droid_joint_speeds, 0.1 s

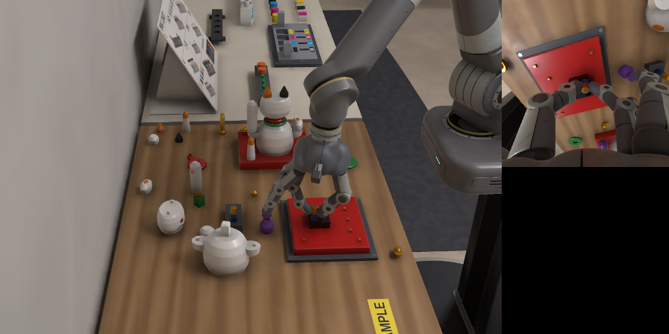R joints -28 17 5 116 -19 53 41, 468 248 74, 5 -1 -100, 95 -31 6, 8, tips 0 -17 175, 30 95 177, 0 14 178, -30 95 176. Torso joints 643. Base. Camera 647 1365 904, -3 -84 -54, -100 4 0

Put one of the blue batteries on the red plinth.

[0.00, 0.00, 0.00, 0.00, 0.00, 0.00, 0.00, 0.94, 0.000, -0.061, 0.011, 0.000, 0.000, 0.000, 0.000, 0.071, 0.021, 0.000, 0.000, 0.000, 0.000, 0.000, 0.000, 0.00]
